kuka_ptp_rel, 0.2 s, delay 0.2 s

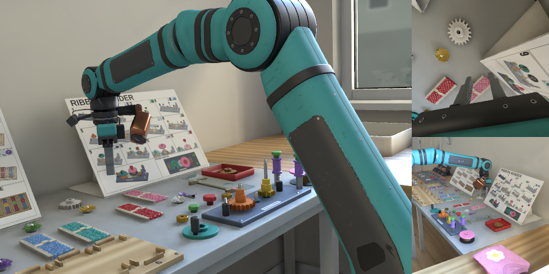R joints 2 26 75 0 78 118, 912 -26 81, 0 -1 -100, 87 -50 0, 35. Camera -60 538 311, 72 -68 -15, -69 -72 -6

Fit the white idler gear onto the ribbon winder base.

PTP_REL {A1 -1.73, A2 1.03, A3 -0.45, A4 0.22, A5 -0.74, A6 4.42}
